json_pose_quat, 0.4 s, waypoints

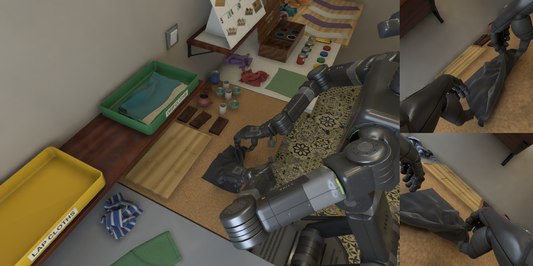R 406 -53 55, 16 5 -99, 97 18 17, 33, tips 15 23 125, 21 71 125, 4 71 125, -13 72 122, -27 74 109. L 376 134 54, 16 -6 -98, -97 19 -17, 33, tips 15 -23 124, 21 -71 125, 4 -71 125, -13 -72 122, -27 -74 110. Base. Camera 142 795 1047, 35 -60 -72, -87 -50 0
{"right": {"position": [0.406, -0.053, 0.055], "rotation": [0.045, 0.637, 0.766, 0.072], "gripper": 0.033, "thumb": [0.015, 0.023, 0.125], "index": [0.021, 0.071, 0.125], "middle": [0.004, 0.071, 0.125], "ring": [-0.013, 0.072, 0.122], "little": [-0.027, 0.074, 0.109]}, "left": {"position": [0.376, 0.134, 0.054], "rotation": [0.044, -0.633, 0.770, -0.076], "gripper": 0.033, "thumb": [0.015, -0.023, 0.124], "index": [0.021, -0.071, 0.125], "middle": [0.004, -0.071, 0.125], "ring": [-0.013, -0.072, 0.122], "little": [-0.027, -0.074, 0.110]}, "base": [0.000, 0.000, 0.000]}

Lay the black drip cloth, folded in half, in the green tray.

{"right": {"position": [0.403, -0.053, 0.050], "rotation": [0.038, 0.631, 0.772, 0.066]}, "left": {"position": [0.378, 0.130, 0.055], "rotation": [0.042, -0.619, 0.780, -0.077], "little": [-0.027, -0.073, 0.109]}}
